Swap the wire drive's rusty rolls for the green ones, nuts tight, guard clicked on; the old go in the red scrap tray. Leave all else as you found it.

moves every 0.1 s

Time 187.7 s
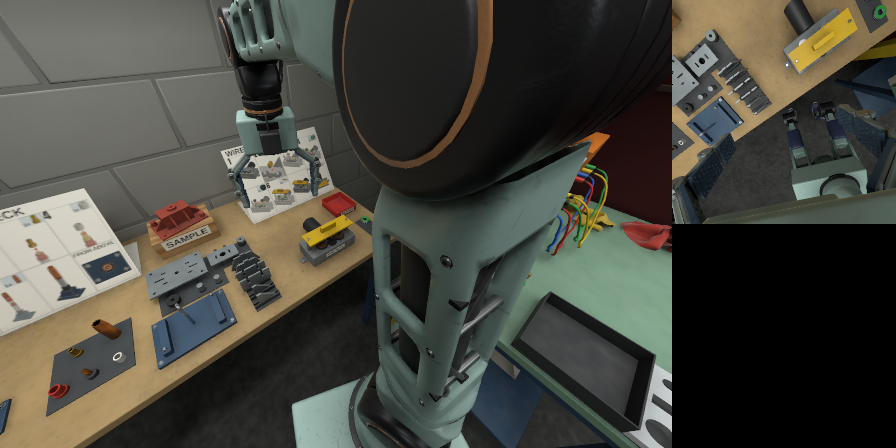C542 R470575352501600500596500528138e513503276

hold
B502498505
B508492518
B517484535
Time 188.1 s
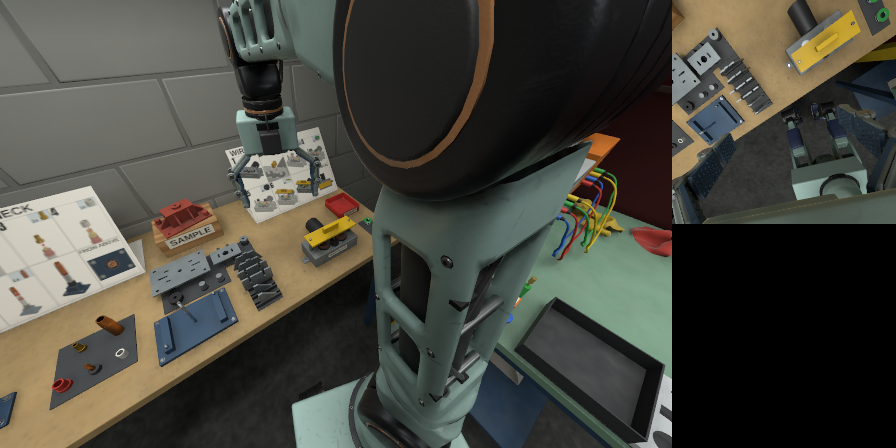C542 R470575353501600500596499528138e513503276

B524478550
B529474561
B531472566
B531472565
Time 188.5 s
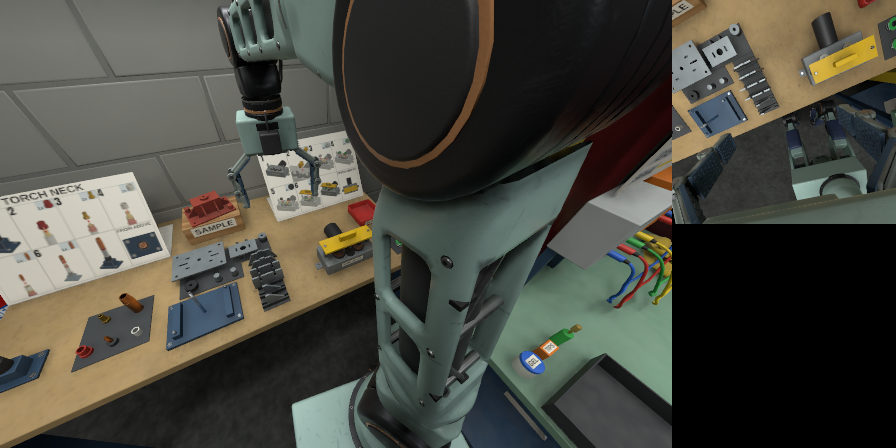C542 R470575352501600500596499528138e512503274

B528475558
B523480548
B516486534
B507494515
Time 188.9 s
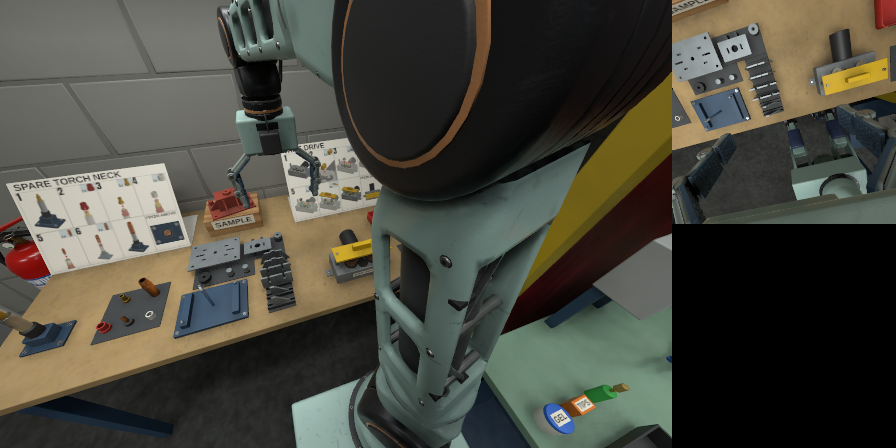C542 R470575352501600500596499528138e513503275

hold
hold
hold
hold
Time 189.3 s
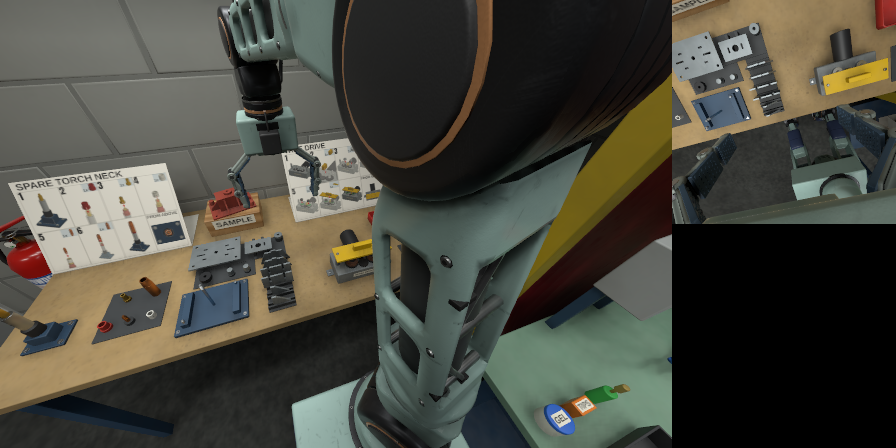C542 R470575352501600500596500528138e513503276

hold
R507504502500510500460
R515509504500521500460
R527516507500528500460
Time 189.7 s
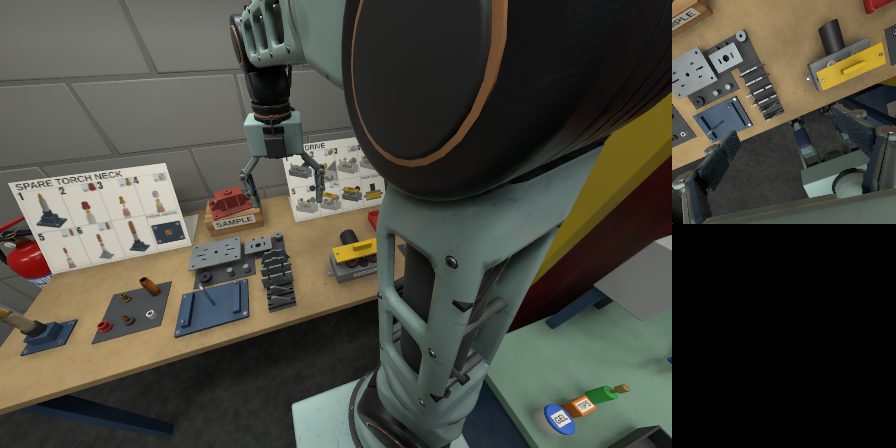C542 R473577353501600500599499513127e514502276

R536523510500532500460
R541526511500533501460
R542527511500533500460
R542527511500532500464
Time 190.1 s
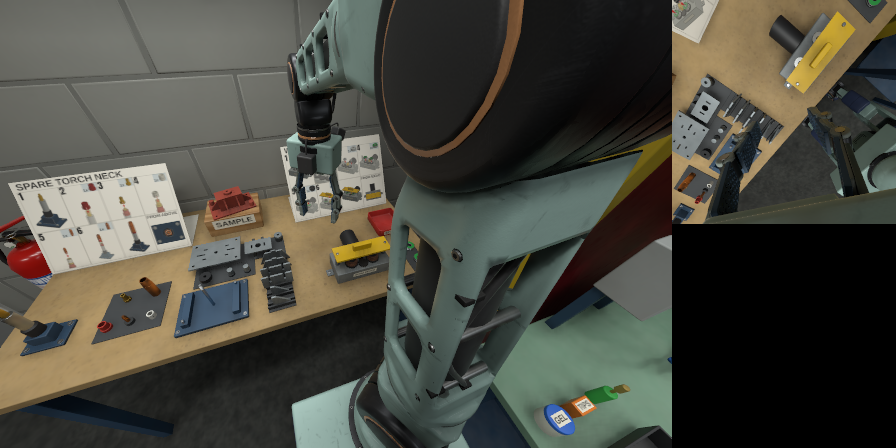C542 R492589358500600499591500459064e517502276

R542529512501531500500
R542529512501531500500
R541529511500531499500
R539531510500531499500
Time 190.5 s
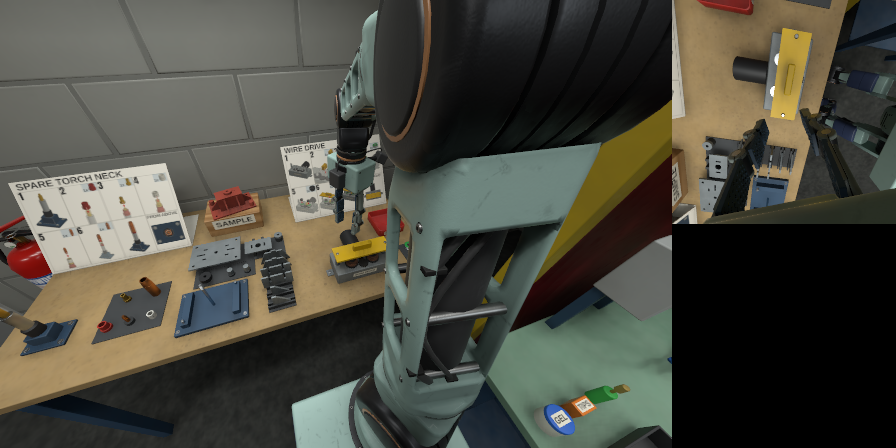C542 R510603363500600499562500422050e516503280

R535530509501531500500
R526526507501527500500
R517521505500521499500
R507512502500512499500
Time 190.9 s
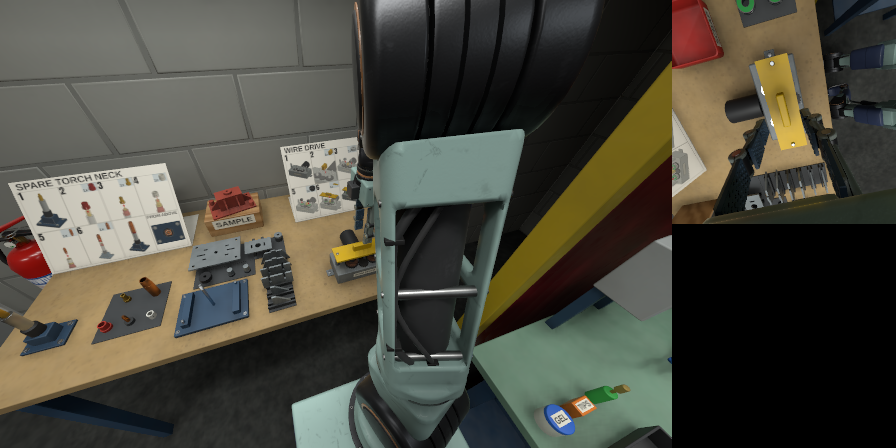C542 R520613365500600500532500405050e513504286

hold
hold
hold
R501509501500499500484
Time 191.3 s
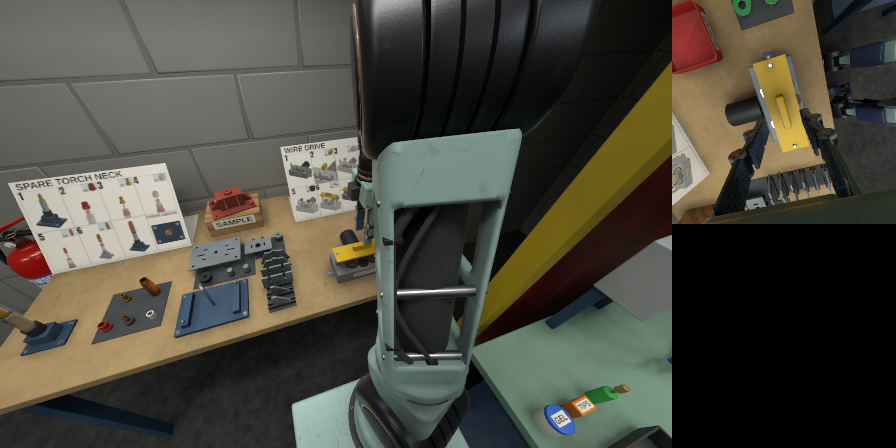C542 R521614365500600500528500404050e513505287

R501518501500498500500
R501524500500498500500
R501524500
R500519500
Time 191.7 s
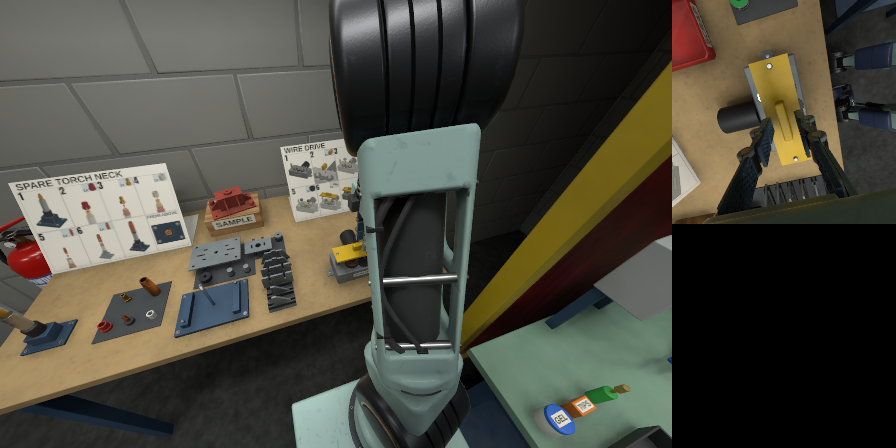C542 R521624365500600500530500405034e510506291

R500513500
R500507500e495502503
R500502500e496501501
hold
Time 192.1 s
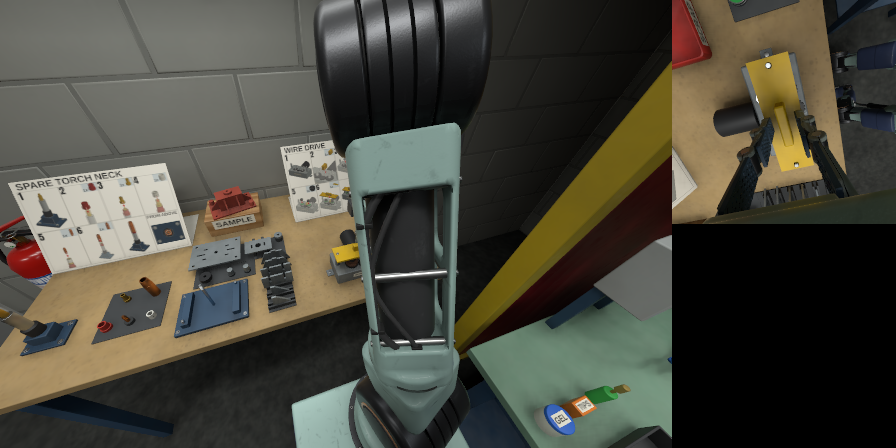C542 R521626365500600500530500405034e509507293

hold
R500500500500500500466
hold
hold
hold
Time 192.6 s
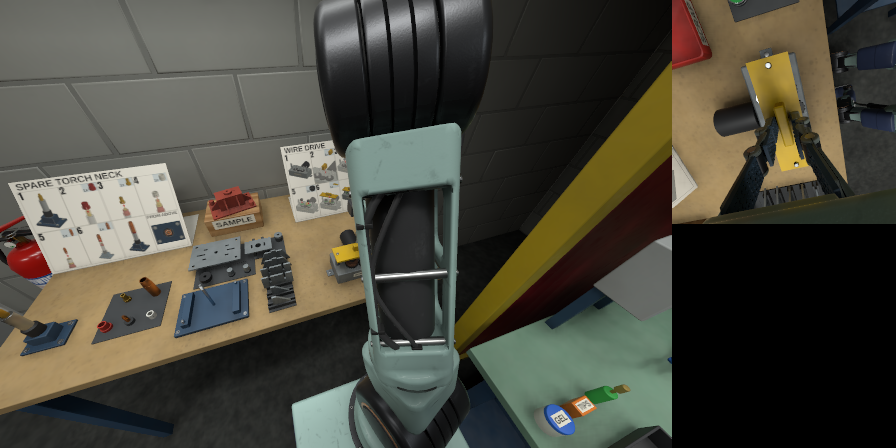C542 R521626365500600500530500405015e509507293

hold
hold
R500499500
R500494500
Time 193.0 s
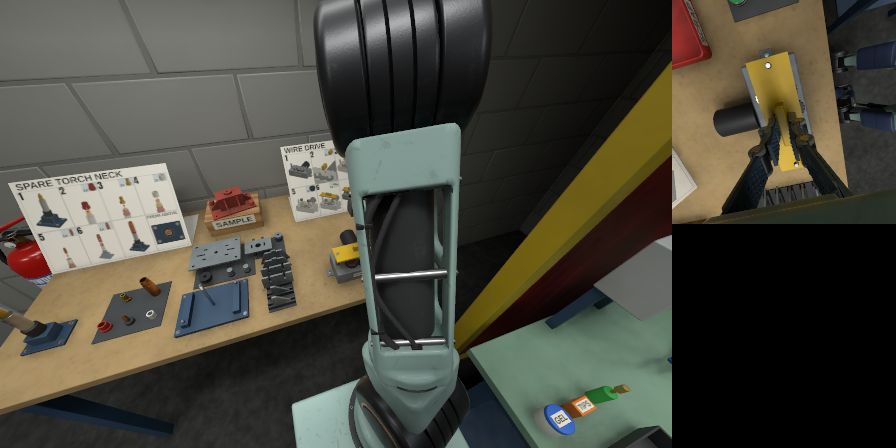C542 R521626365500600500530500405013e509507293

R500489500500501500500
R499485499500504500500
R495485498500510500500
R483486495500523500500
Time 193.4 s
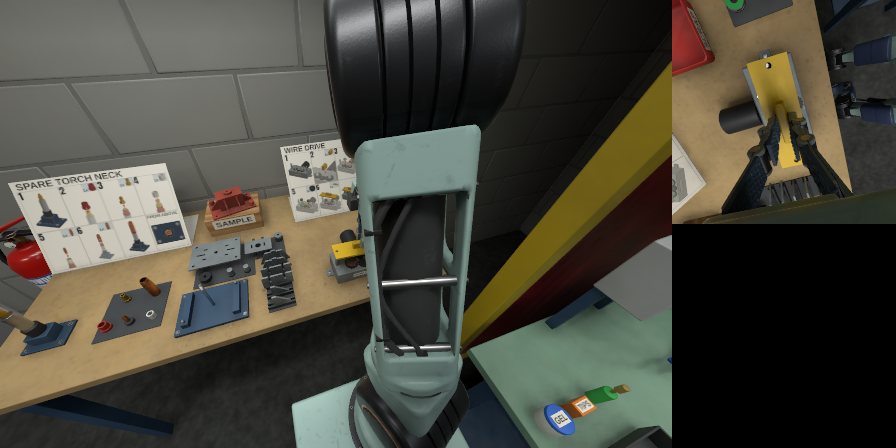C542 R520621365500600500523500403014e510506290

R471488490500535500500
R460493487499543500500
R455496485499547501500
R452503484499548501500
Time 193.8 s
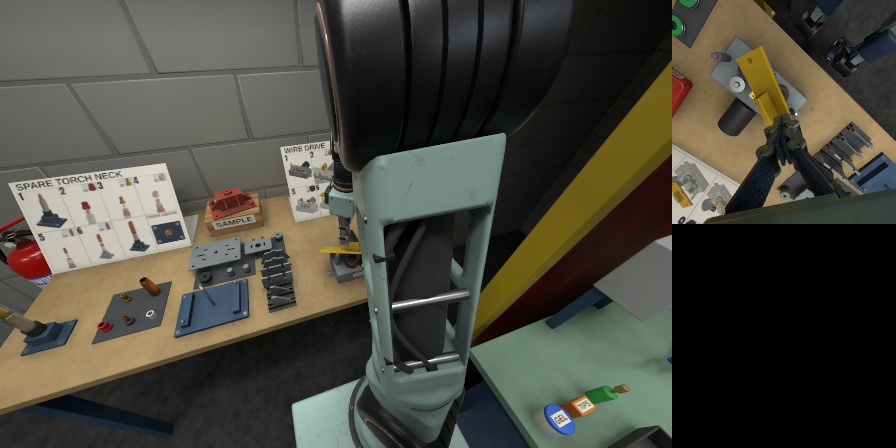C542 R504617360500600500462500407000e509504283

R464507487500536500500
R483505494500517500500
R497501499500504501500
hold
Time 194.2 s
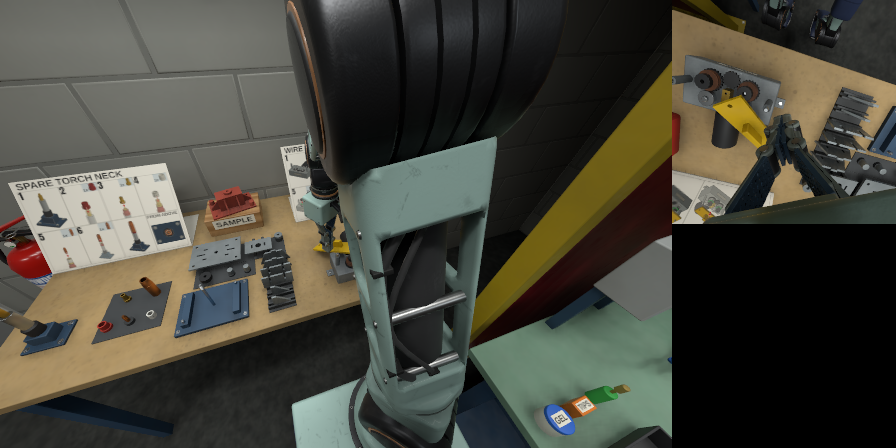C542 R495619357501600500435501424000e506504282

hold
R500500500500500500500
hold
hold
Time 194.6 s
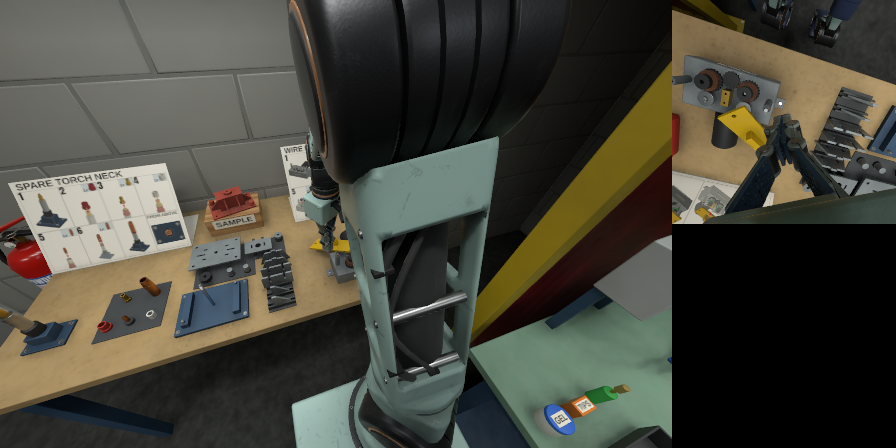C542 R495619357500600500435500424000e506504282

hold
hold
R498503511497499496536
R496506522494497492500
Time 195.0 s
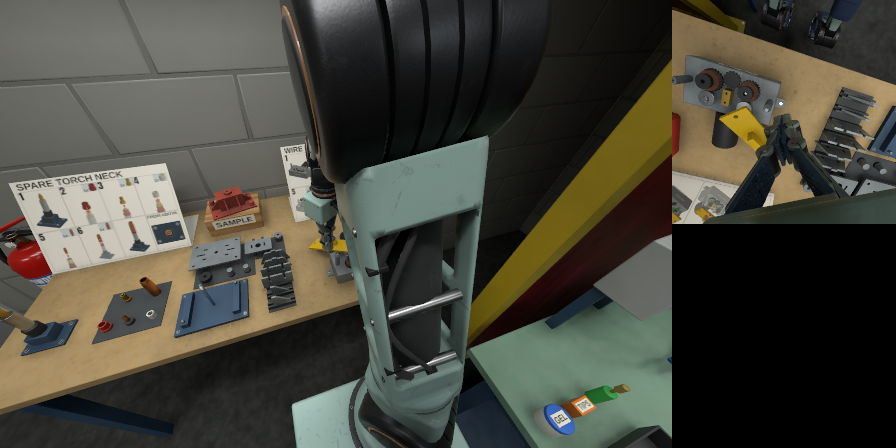C542 R495619357501600500435500424000e503506284

R494512534490496488500
R494515541489495486500
R493520544489494485500
R494522541490494485500
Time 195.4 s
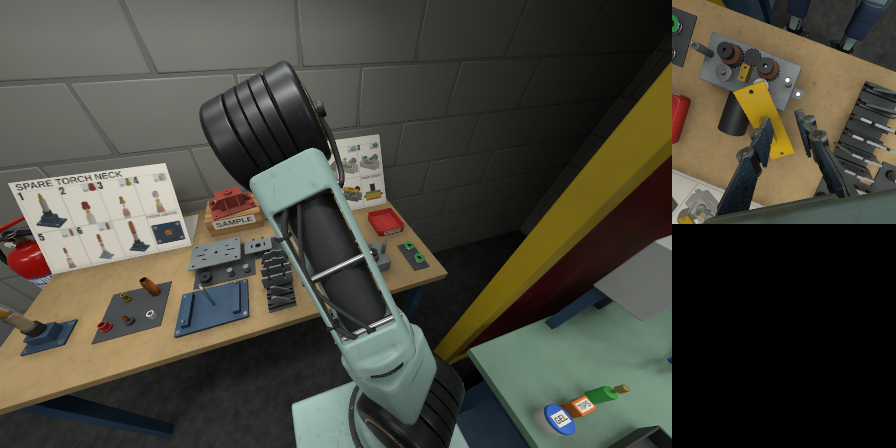C542 R492625375523596483441500419036e482523306

R496518532492496488500
R497514523495497492500
R499507512498498496500
hold
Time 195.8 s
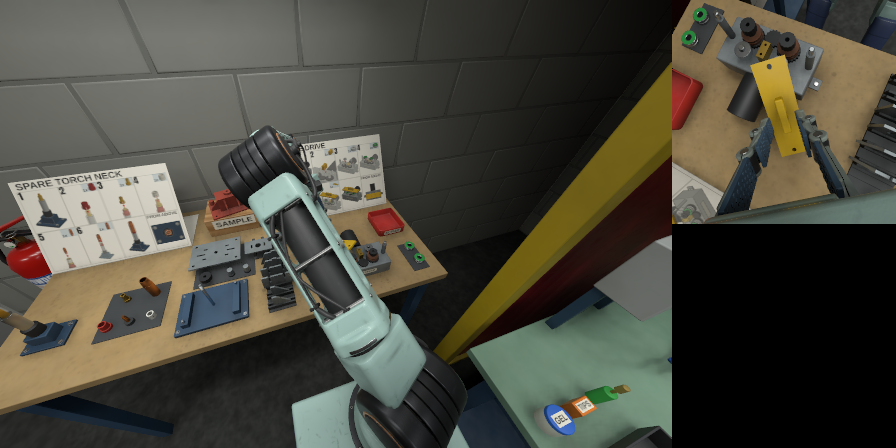C542 R491631385536590476445500417036e475539320

hold
hold
hold
R503507498
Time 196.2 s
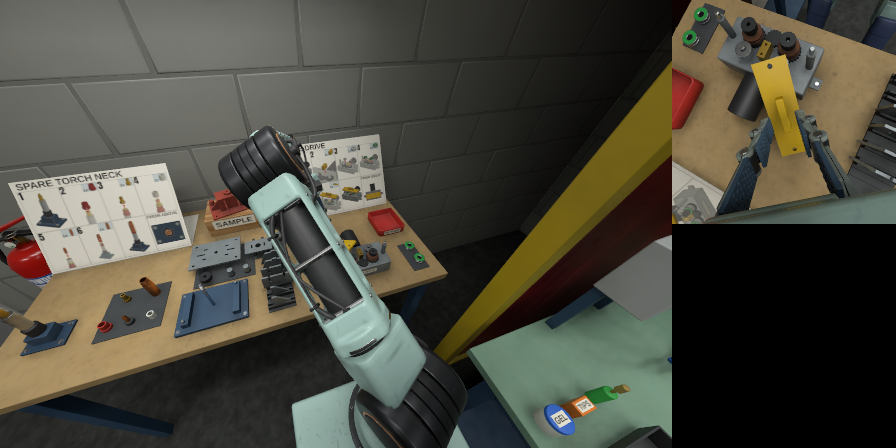C542 R491631386536590476445500416036e475539320

R505514497
R506517496
R506515496500500499500
R505512497
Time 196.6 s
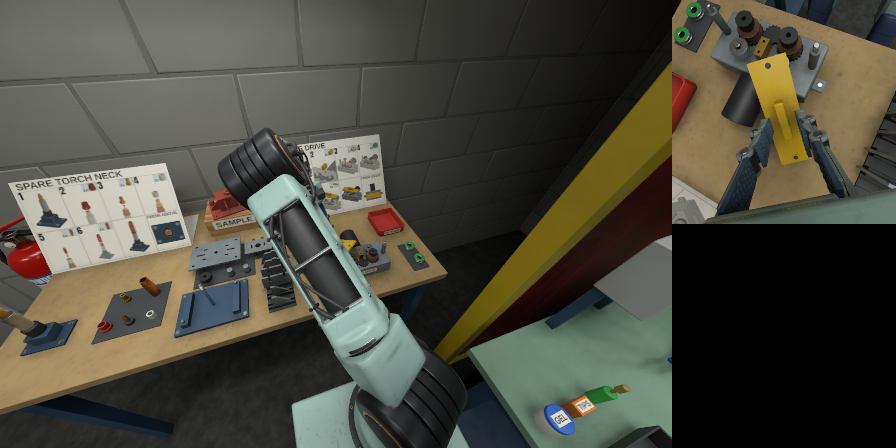C542 R493637384537590476445500416036e474540320

R504509498
R502505499
R501502500
hold
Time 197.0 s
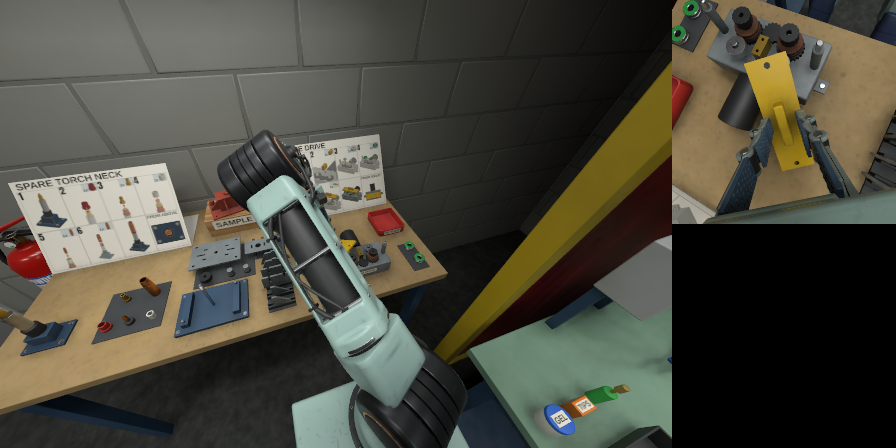C542 R494640384537590476445500416036e474540320

hold
R500500500500500500464
hold
hold
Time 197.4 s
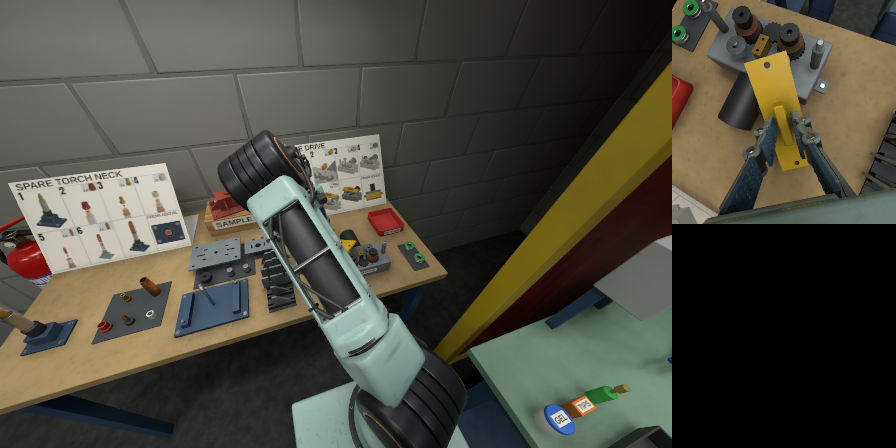C542 R494640384537590476445500416017e474540320

hold
hold
hold
R500499500
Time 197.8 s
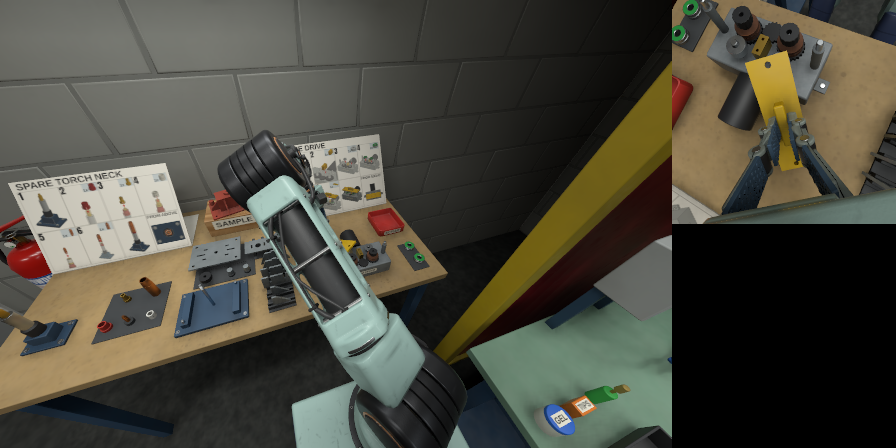C542 R494640384537590476445500416013e474540320

R500493500
R500486499
R499476497501502502500
R498467494502506504500
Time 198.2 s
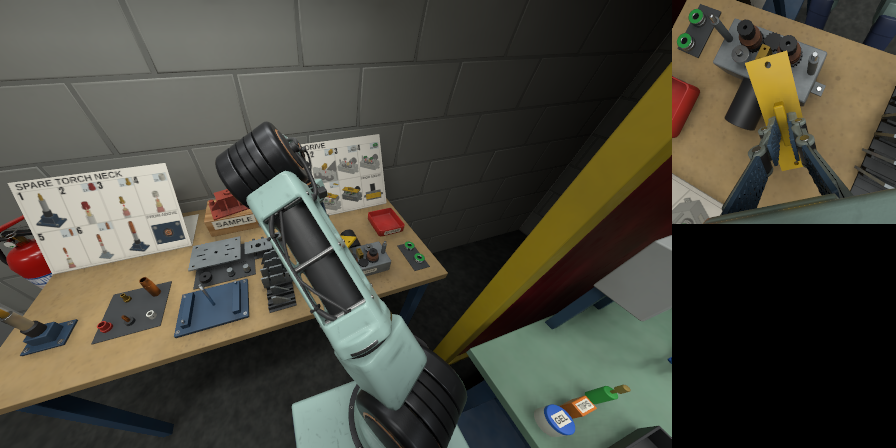C542 R494634383536590477444500417013e475537318

R494464485504512506500
R490467475506517508500
R485476464509521510500
R484488458510523510500
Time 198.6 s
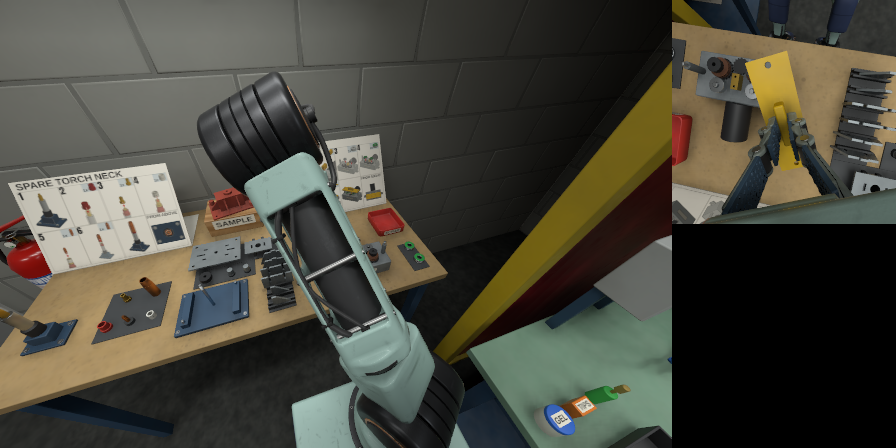C542 R489620370516597481423501436013e482522305

R484504458511523509500
R485518462511521508500
R487532469510519506500
R490542477508516504500e495498485
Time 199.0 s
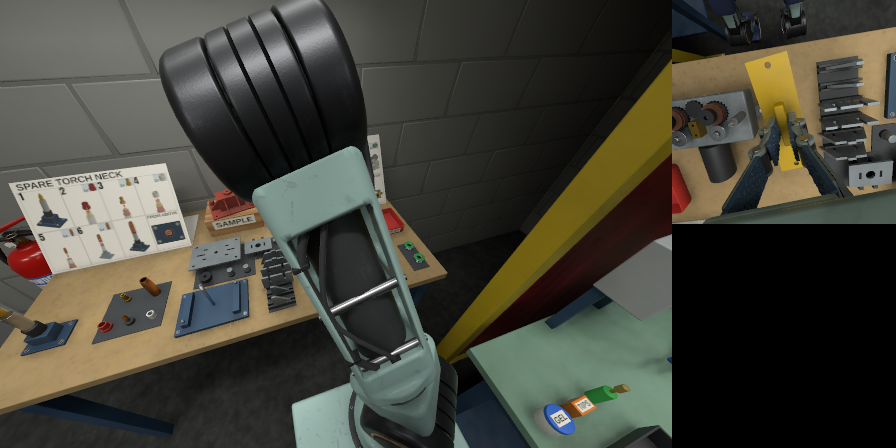C542 R482630355502600495407500463013e490511288

R494547488506510502500e480508498
R498545495504506501500e478513509
R500534499
R501522500
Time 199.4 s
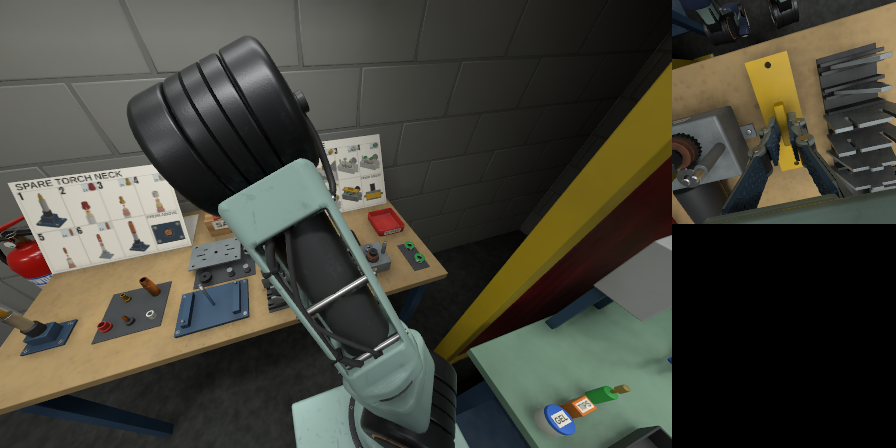C542 R482648353501600500405500470013e482515290

R500510500
hold
hold
R500500500500500500521
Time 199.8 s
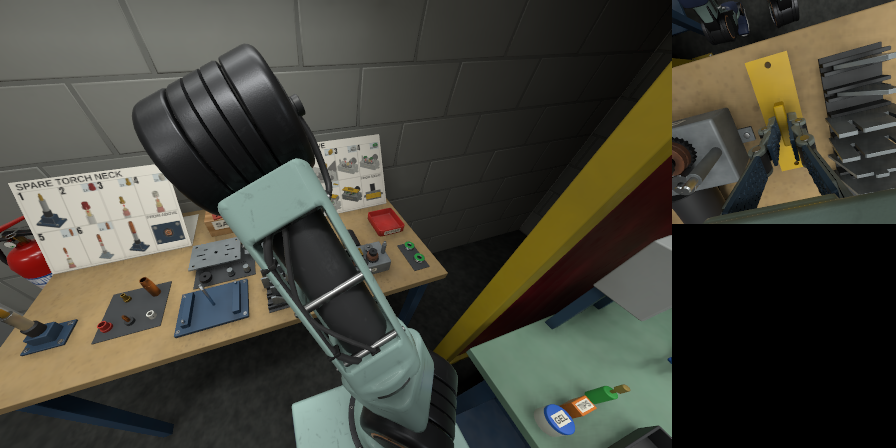C542 R482649353500600500405500470013e481516291

hold
hold
hold
hold
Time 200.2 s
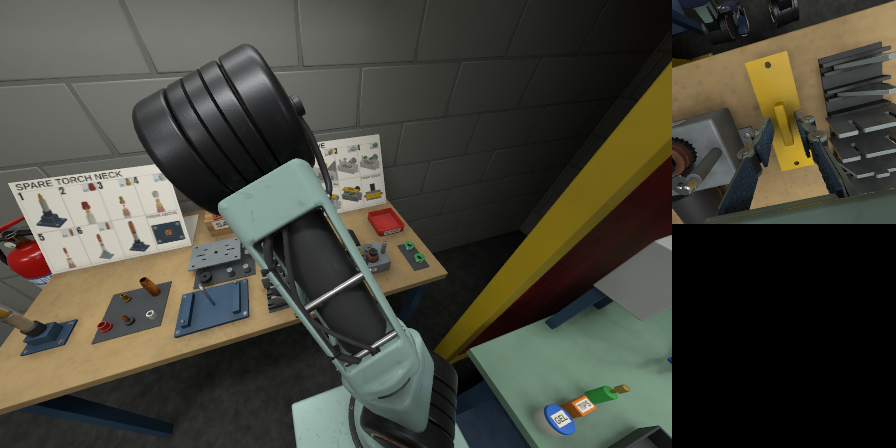C542 R482649353500600500405500470034e481516291

hold
R500498500
R500488500
R500475500
R504462501500502500500
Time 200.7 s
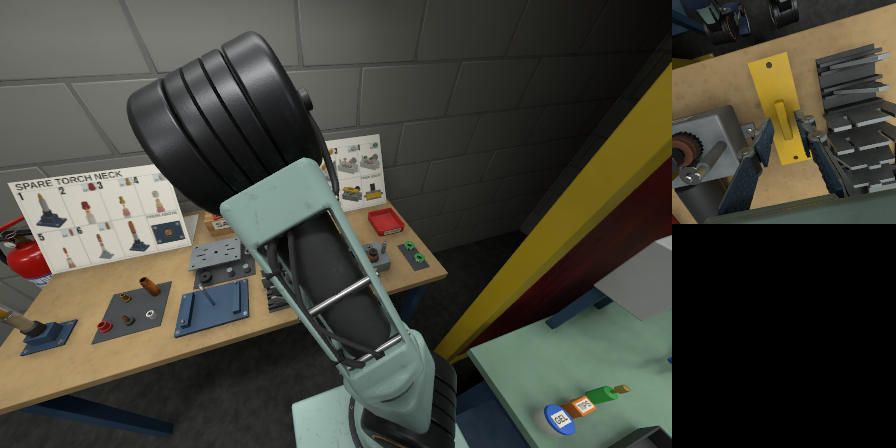C542 R482646353500600500405500470034e484514288

R511455502500505500500e514487477
R521456504500508500500e506492478
R529460507499510500500e499497483
R539469509499512500500e490504493
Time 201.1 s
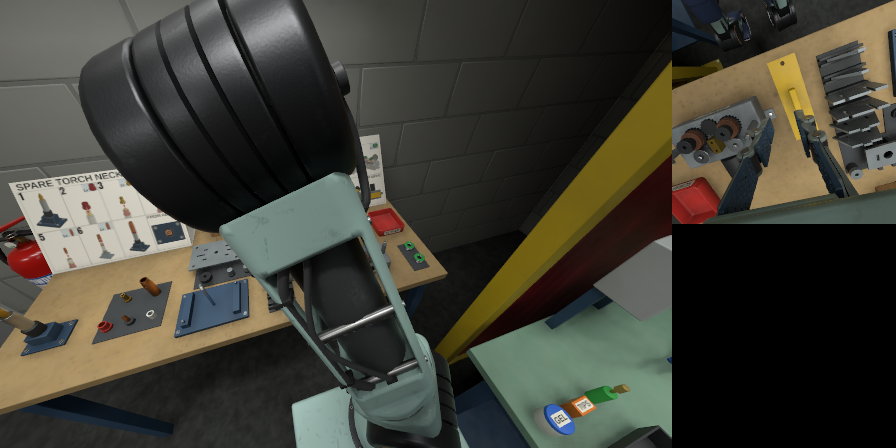C542 R490625355500600500402500481034e488510279

R545479511499513499500e483508503
R546490512500513499500e488508513
R542499511500513499500
R530507507500511499500
